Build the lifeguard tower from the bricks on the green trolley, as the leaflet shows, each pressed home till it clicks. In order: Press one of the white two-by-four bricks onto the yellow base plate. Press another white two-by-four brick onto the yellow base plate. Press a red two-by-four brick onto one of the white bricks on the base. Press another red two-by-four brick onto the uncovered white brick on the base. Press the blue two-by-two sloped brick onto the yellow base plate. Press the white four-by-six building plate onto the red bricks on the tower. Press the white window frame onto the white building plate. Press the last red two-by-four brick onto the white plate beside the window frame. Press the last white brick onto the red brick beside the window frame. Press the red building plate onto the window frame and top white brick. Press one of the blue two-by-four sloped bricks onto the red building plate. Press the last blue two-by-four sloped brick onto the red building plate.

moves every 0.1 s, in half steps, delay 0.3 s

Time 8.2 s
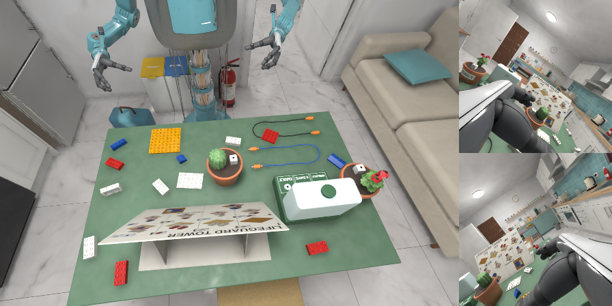C559 R393635415588523458458497409096t515488623i521606624m504606625e374632528 L524617426414517453452503588096t515512623i521394624m504394625e573612540

hold
B501496503
B505487509
B510474518
B514462526
B517453533
B520447538
B522444540
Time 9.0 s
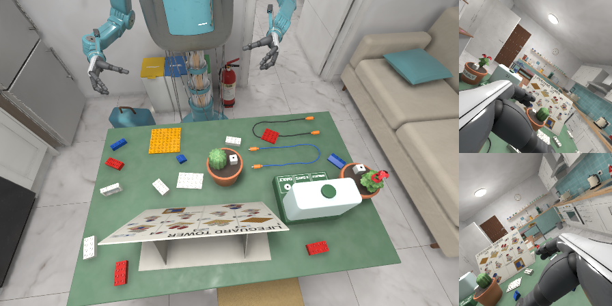C559 R390635409589523462461497408096t515488623i521606624m504606625e369632523 L521617425415516449449503586096t515512623i521394624m504394625e568612540

B522445539
B520448537
B518454533
B514463527
B510474519
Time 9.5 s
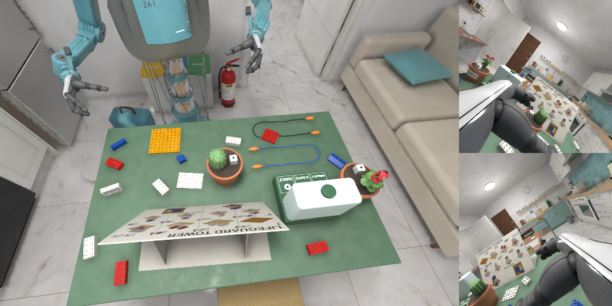C559 R379636383594523475475497403096t515488623i521606624m504606625e343632494 L506617418424517437437503578096t515512623i521394624m504394625e537612540

B505486510
hold
hold
hold
hold
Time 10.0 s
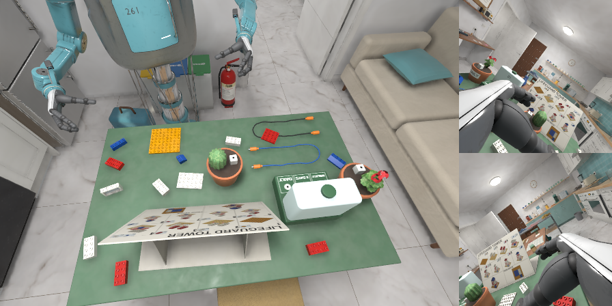C559 R375636369596523483483497402096t515488623i521606624m504606625e328632474 L499617414429517432431503572096t515512623i521394624m504394625e518612537

hold
hold
hold
hold
Li499500500m500507500
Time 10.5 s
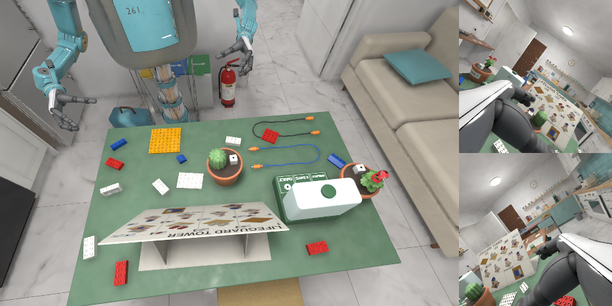C559 R376635370596523482482497402096t515488623i521606624m504606625e329632474 L500617414429517432431503573096t515512623i521394624m504394625e518612537

Li497500500m500533494
Li495500500m501556473
Li495500500m502552456
Lm502530459
hold
Lm500503492
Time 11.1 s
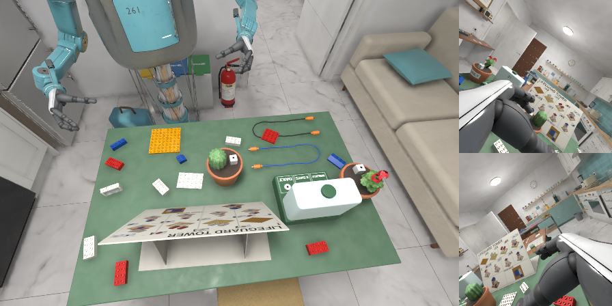C559 R376635370596523482483497402096t515488623i521606624m504606625e329632474 L500617415429517432431503573087t515512623i519395624m504426619e518612537

Lm500501495
hold
L500502500t500497501i500509502
L501514493505496497500t500491502i500510502
L502528489510490495500t500489501i500509501
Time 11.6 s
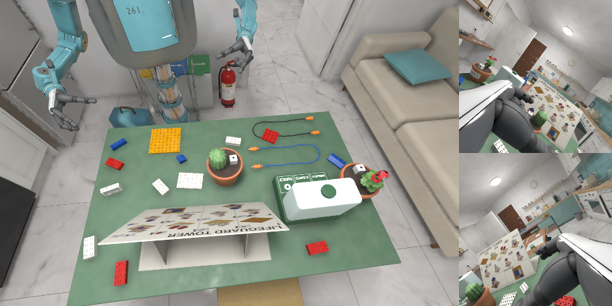C559 R376635370596523482483497402096t515488623i521606624m504606625e329632474 L500617415429517432431503573071t515512623i515395624m506457577e518612537

L504542483515484492500t500496501i500503500m500500499
L505554476519480490500t500497501i500507501m500500498
L506562471523478488500t500499500i500501500m500500499
L505566470526478488500t500498500i500502500
L505568470526476488500t500495500i500504500m500500499
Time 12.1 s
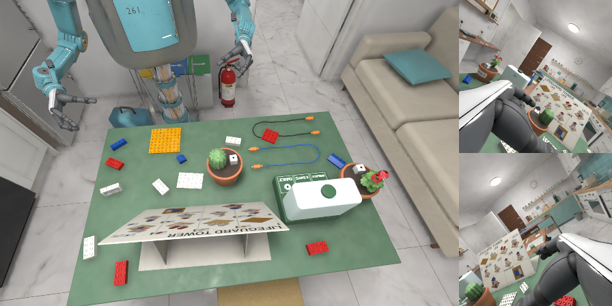C559 R376635370596523482483497402096t515488623i521606624m504606625e329632474 L500623412434524429427501568057t515503625i515405625m506457575e508622535

L506568468525476487500t500491501i500510501m500500497
L506568468526476485500t500501499i500498499m500500501
L506570468527476487500t500502500i500497500e445522444
L506570468526476488500t500504499i500492499e465514449
L506570468525476487500e478508449
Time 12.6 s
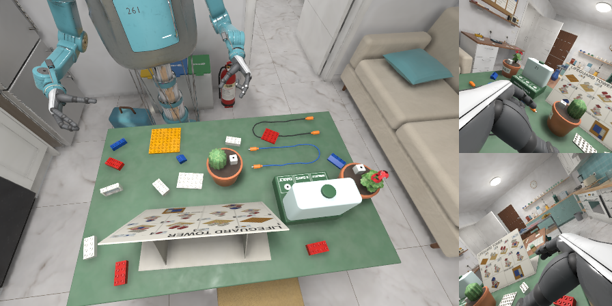C559 R376635370596523482482497402096t515488623i521606624m504606625e329632474 L503641404453546425414496551049t515499625i515412626m506457573e486636522

L505568467525476487500e485506447
L505566467525476487500e493504444
L505560470522478487500e502500446
L504552474520482489500e509498453
L503540481515486492500e510496461
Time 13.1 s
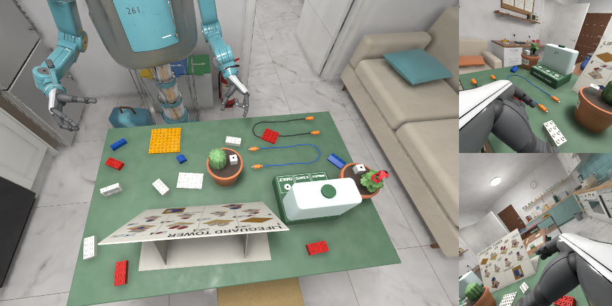C559 R376635370596523482482497402096t515488623i521606624m504606625e329632474 L505661396475567430405497531054t515500625i515406625m506457574e477640508

L503526487510490495500e505496473
L502512494
hold
hold
L498504487501500498500t500498500i500504500e513498488
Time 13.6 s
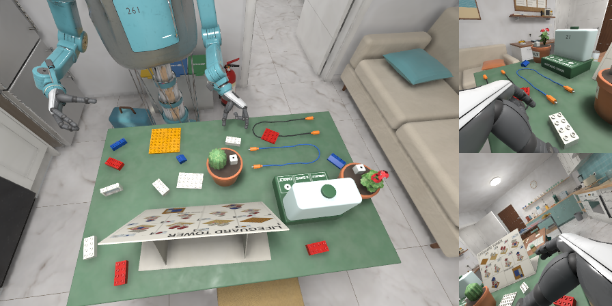C559 R376635370596523482483497402096t515488623i521606624m504606625e329632474 L507674390491579439401501516054t515500625i515406625m506457574e479640496

L497512473t500496500i500505500e524494476
L496518462e524490463
L493522457t500497500e522488456
L494526461t500498500i500504500m500500499e521488460
L496528470t500499500i500501500m501500500e520488467
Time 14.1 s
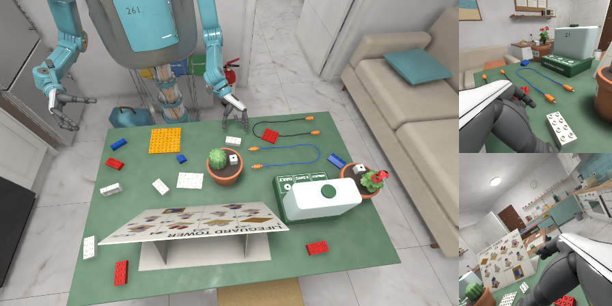C559 R376635370596523482483497402096t515488623i521606624m504606625e329632474 L506675387492579440401502515051t515499625i515409625m506457574e481639493

L499524483t500498500i500503500e515490479
L500518494t500499500i500499500e512494489
hold
L500502500m499500500
hold
